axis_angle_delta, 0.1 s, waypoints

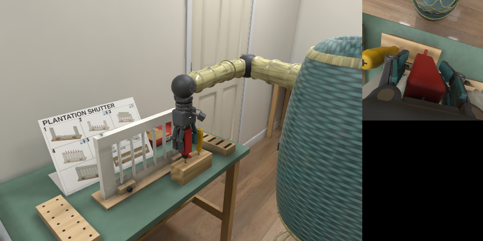R 556 -76 161, -3 -3 -100, 20 98 -4, 69. Base. Camera 113 673 623, 48 -78 -39, -85 -53 0

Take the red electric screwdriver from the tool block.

position: 0.0 0.0 0.0; rotation: 0.68 -0.73 -0.07 0.1; gripper: 2.9
base: 0.0 0.0 0.0
